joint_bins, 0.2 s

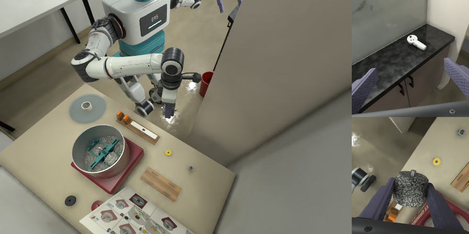R joints 110 48 -90 78 -80 107 0, 513 -323 1034, 0 0 -100, 53 -85 0, 58. L joints -5 66 61 119 -74 91 -5, 393 392 1137, 72 -46 -52, -50 -86 6, 128. Torso joints 300. Base. Camera 727 -628 1627, -25 43 -87, 78 62 8

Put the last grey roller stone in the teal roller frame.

128 128 128 129 128 128 129 95 128 128 128 128 128 128 128 255 128 140 127 109
